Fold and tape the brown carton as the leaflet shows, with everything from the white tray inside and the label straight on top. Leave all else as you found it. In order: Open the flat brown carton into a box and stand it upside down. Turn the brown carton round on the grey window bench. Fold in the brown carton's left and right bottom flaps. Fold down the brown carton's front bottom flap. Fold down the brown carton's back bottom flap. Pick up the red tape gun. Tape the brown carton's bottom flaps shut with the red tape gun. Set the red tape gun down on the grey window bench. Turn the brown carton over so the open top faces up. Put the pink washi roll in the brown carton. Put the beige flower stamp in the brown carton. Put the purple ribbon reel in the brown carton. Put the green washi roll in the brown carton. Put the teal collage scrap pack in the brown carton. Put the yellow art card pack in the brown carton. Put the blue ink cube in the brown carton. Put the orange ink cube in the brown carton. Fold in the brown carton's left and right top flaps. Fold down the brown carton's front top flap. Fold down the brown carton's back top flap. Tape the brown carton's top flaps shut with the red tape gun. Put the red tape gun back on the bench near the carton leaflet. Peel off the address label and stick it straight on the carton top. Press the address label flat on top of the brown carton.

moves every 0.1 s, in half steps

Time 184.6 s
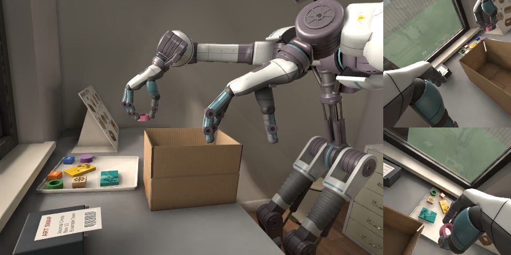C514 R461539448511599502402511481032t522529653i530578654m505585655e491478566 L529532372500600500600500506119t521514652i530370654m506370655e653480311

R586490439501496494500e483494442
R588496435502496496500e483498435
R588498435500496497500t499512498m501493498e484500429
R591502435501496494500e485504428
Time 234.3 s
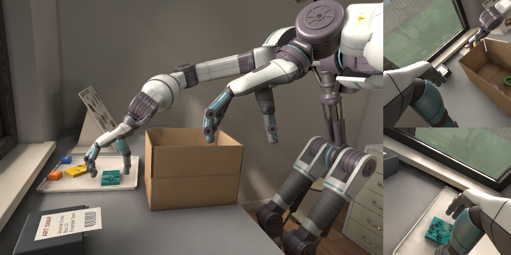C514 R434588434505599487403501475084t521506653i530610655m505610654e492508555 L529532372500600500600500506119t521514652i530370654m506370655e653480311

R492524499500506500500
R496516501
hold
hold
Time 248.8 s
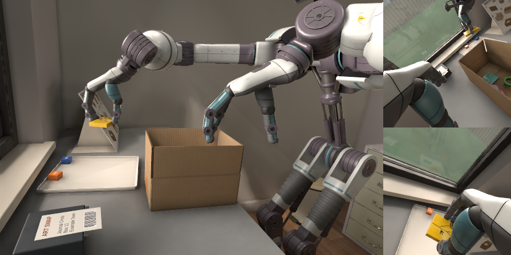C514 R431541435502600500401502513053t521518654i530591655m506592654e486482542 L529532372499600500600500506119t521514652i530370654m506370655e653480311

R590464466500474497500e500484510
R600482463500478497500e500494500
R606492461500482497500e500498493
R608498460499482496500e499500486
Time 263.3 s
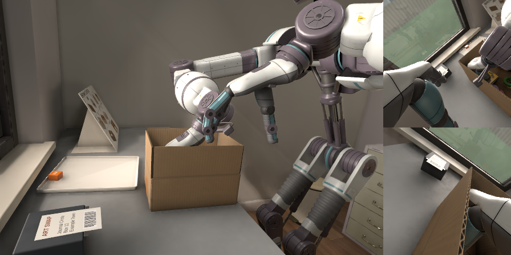C514 R494582408505600501403505475027t522530653i530577655m506579654e489505523 L529532372500600500600500506119t521514652i530370654m506370655e653480311

hold
Rt501511498i500493498m500497499
R499498498t500504499i500497499m500499499
R499496498t500499500i500501500m500501500
R500494500
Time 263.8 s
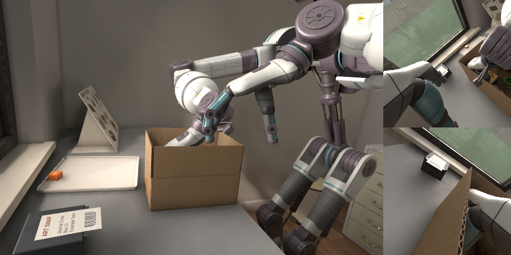C514 R494582408505600501403505475029t522529653i530577655m506580654e489505523 L529532371500600500600500506119t521514652i530370654m506370655e653480311

R501494502i500501500m500501500
R501490502t500499500i500501500m500501500
R506474501t500498500i500503500m500503500
R510454503t500494500i500507500m500508500e496476501
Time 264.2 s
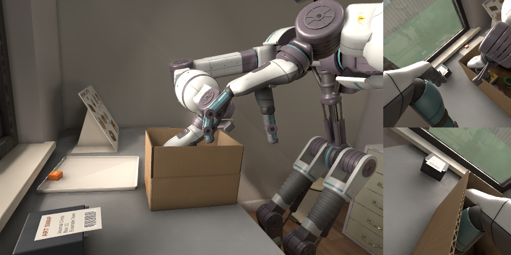C514 R494579408505600501403505475033t522527653i530579655m506581655e489504524 L529532372500600500600500506119t521514652i530370654m506370655e653480311

R512432503t500492500i500513500m500510500e491462502
R515414503t500491500i500514499m500511500e491454502
R515402503t500491500i500513499m500511500e490448500
R510394503t500494500e492444499
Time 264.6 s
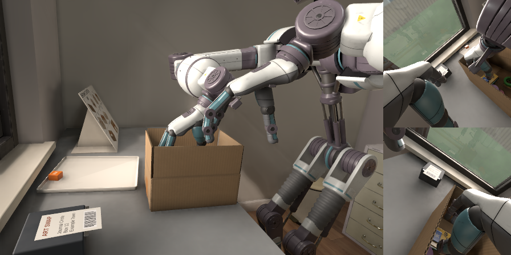C514 R497562409504600501403504475057t522517653i530595655m506595655e487495524 L529532371499600500600500506119t521514652i530370654m506370655e653480311

R502400503t500498500e493446500
R490406503502496499500t500501500e493444508
R469426506503492500500t500502500
R449444509502486503500t500502500
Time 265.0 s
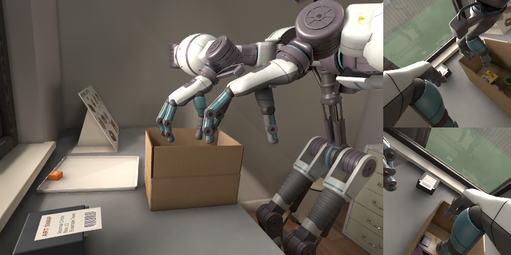C514 R495543410504600502404505472062t522516653i530599654m506599655e485484526 L529532371500600500600500506119t521514652i530370654m506370655e653480311

R425466514504480505500
R407482516505476506500e501478550
R396496519503474508500e502484552
R393498519503472508500e503488550
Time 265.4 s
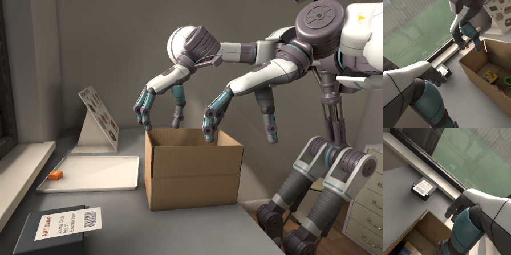C514 R477538413499600505410502457061t522517653i530599654m506599655e485479535 L529532372499600500600501506119t521514652i530370654m506370655e653480311

R393502522503472508500e504496548
R392496520503472508500e503494540
R395502520503472508500e503498533
R393502519502472509500e504500528
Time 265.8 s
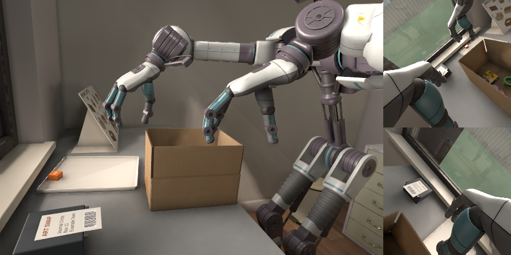C514 R454537417493599508421499439061t522517653i530599654m506599655e486478543 L529532372500600500600500506119t521514652i530370654m506370655e653480311

R399510520502472509500e503504520
R406520519505470509500e502508516
R417532516505468509500e503514513
R423538514503466510500
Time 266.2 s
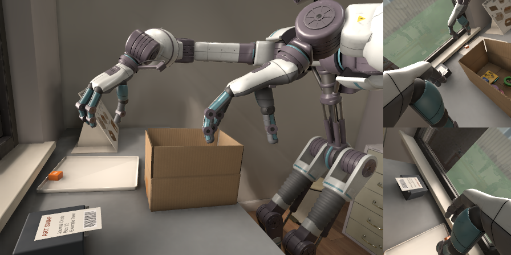C514 R436540420486599508434497425061t522517653i530599654m506599655e486479547 L529532372500600500600500506119t521514652i530370654m506370655e653480311

R427544513503464510500
R431548512505464509500
R434550513505464509500
R434550513505464509500
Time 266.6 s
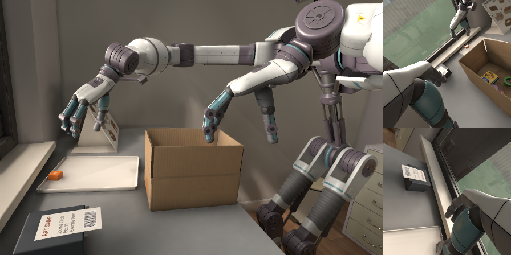C514 R419550423477597506458496409061t522517653i530599654m506599655e486484546 L529532372500600500600500506119t521514652i530370654m506370655e653480311

R433550514506466511500
R433548514506466511500
R433546514505464509500
R434548513505464509500
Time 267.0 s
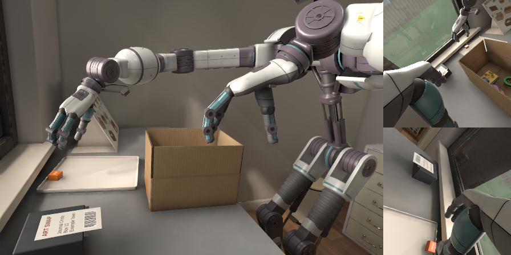C514 R404560425469595503483497401061t522517653i530599654m506599655e487492540 L529532372500600500600500506119t521514652i530370654m506370655e653480311

R439556512505468509500e505546451
R449562509505472509500e505544448
R462574506503480508500e509548450
R476580505502486506500e511550456
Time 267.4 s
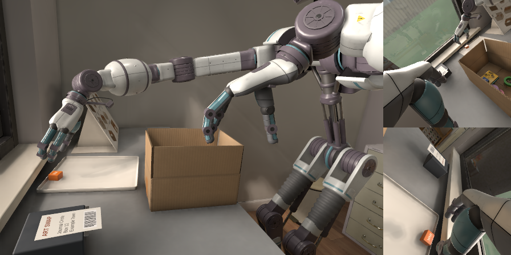C514 R393573428464593498503499400061t522517653i530599654m506599655e488502529 L529532372500600500600500506119t521514652i530370654m506370655e653480311

R490552503
R496518501
hold
hold
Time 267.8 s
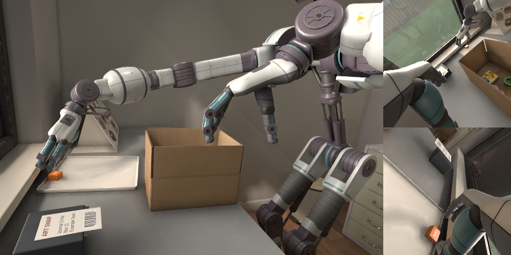C514 R391580428463593497506499400061t522517653i530599654m506599655e489506526 L529532372500600500600500506119t521514652i530370654m506370655e653480311

hold
R500502500
hold
R500502500
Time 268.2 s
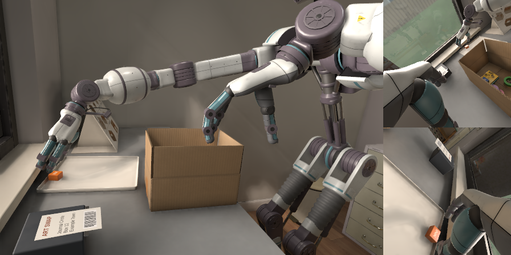C514 R391580428463593497506500400061t522517653i530599654m506599655e489506526 L529532371500600500600500506119t521514652i530370654m506370655e653480311

hold
hold
R503524508502500493500t500503500i500497500m500496500
R505548514502500486500t500505500i500495500m500495500
R506556511501500484500
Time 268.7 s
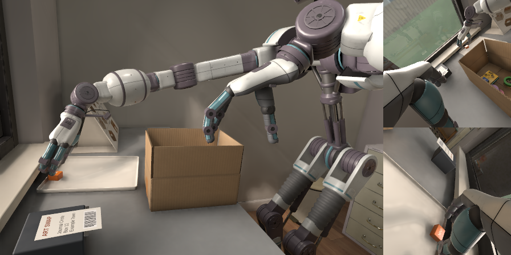C514 R392585429467595498506500400056t522519653i530596654m506596655e490509523 L529532372500600500600500506119t521514652i530370654m506370655e653480311

R502544506501500489500t500502500i500499500m500499500
R500524500501500494500t500505499i500497500m500498499
R500508500t499502500i500499500m500499500
Rt500503500i500498500m500498500
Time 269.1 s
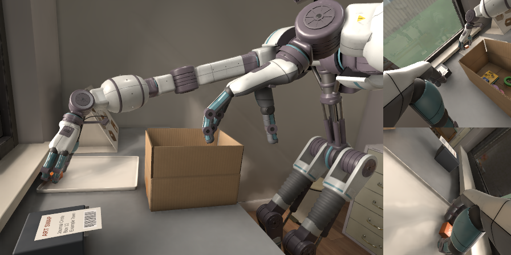C514 R393591430473596498506500400049t522524653i530593654m506593654e491511517 L529532371500600500600500506119t521514652i530370654m506370655e653480311

Rt500499500i500500501m500500501
Rt500499500
Rm500501500
Rt500503500i500496499m500496499
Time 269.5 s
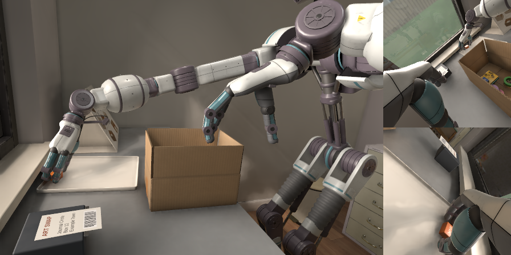C514 R393591430472596498506500400049t522523653i530593655m506593655e491511517 L529532372500600500600500506119t521514652i530370654m506370655e653480311

Rt500505500i500493499m500494499
Rm500495500
Rt500504500i500496500m500496500
Rt500504500i500496500m500496500
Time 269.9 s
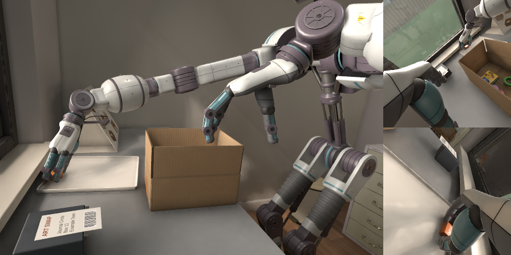C514 R393591430472596498506500400037t522528653i530586654m506587654e491511517 L529532372500600500600500506119t521514652i530370654m506370655e653480311

Ri500496500m500495500
Rt500504500i500496500m500496500
Rt500504500i500496500m500496500
Rt500504500i500496500m500495500
Rt499500500i500501500m500501500
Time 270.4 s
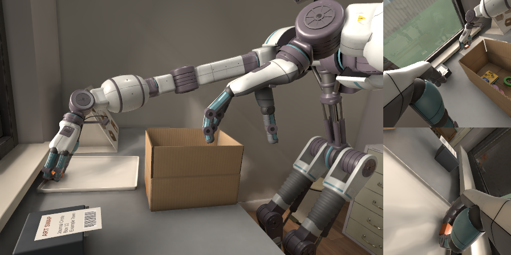C514 R393591430472596498506500400029t522532653i530582655m506582654e491511517 L529532371500600500600500506119t521514652i530370654m506370655e653480311

Rt500505499i500498500m500500499
Rt500510498i500495499m500499499
R500500500t501512497i500492498m500496499
hold
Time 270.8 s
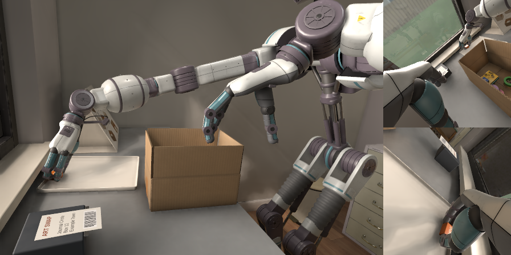C514 R393591430472596498506500400028t521533653i530582655m506582654e491511517 L529532372500600500600500506119t521514652i530370654m506370655e653480311

Rt501511498i500492498m500495499
hold
hold
Rt501512497
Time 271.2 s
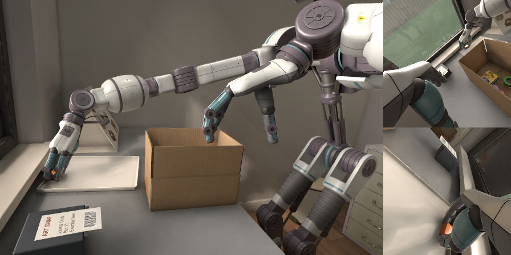C514 R393591430472596498506500400027t521533653i530581655m505581654e491511517 L529532372500600500600500506119t521514652i530370654m506370655e653480311

hold
hold
hold
hold
R500498500
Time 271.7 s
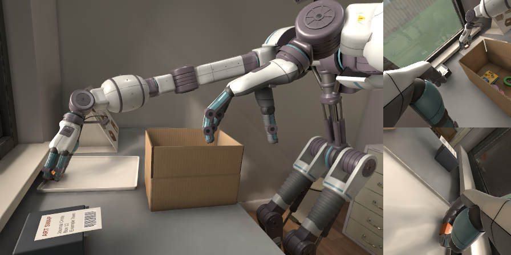C514 R393591430472596498506500400027t521533653i530581655m505581655e491511517 L529532372500600500600500506119t521514652i530370654m506370655e653480311

hold
hold
hold
R510472503
R520440507e486466564
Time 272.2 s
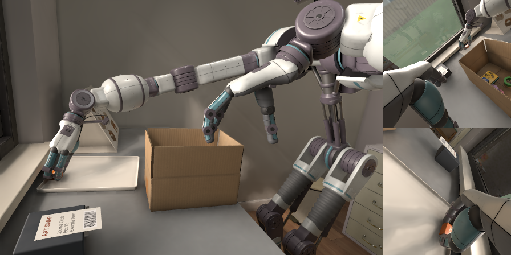C514 R393589430473596498506500400027t521533653i530581655m505581655e491511520 L529532371500600500600500506119t521514652i530370654m506370655e653480311

R527416512e484452581
R534410514e487450578
R539408515e490452576
R537408512e494450568
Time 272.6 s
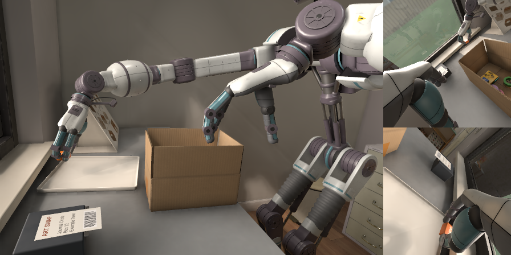C514 R400570433472596498506500400027t521533653i530581655m505581655e488500537 L529532372499600500600500506119t521514652i530370654m506370655e653480311

R525442509
hold
R500498500
R499500498
